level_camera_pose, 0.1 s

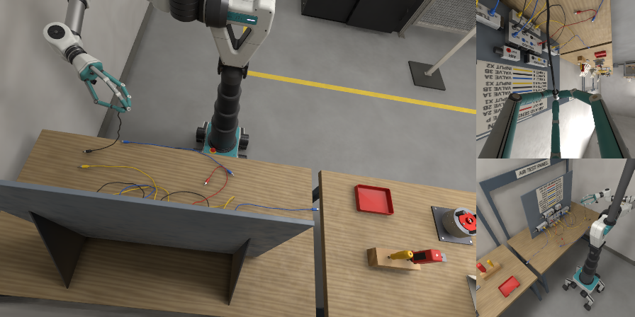R -267 733 525, 73 25 -64, 67 -48 57, 14, tips 0 -12 201, 9 7 198, -14 8 200. Base. Camera 1964, 12 89 44, 99 -13 0
R433683381573525436567452557014t500500500i500500500m500500500 B500500500

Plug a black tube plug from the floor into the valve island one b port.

R448691381577522441561451562000t500507498i494491497m500499500
